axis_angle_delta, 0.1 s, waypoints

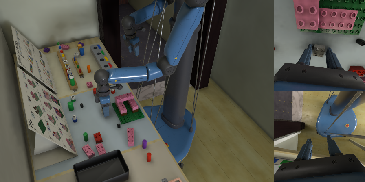R 75 -216 88, -19 -1 -98, -9 100 0, 46. L 467 49 22, 0 0 -100, 38 92 0, 44. Base. Camera 958 942 1056, -46 -59 -67, -79 61 0

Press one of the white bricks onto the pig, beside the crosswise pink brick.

right position: 0.0 0.0 0.0
left position: 0.0 0.0 -0.2; rotation: -0.30 0.43 0.85 0.7; gripper: 0.0
base: 0.0 0.0 0.0
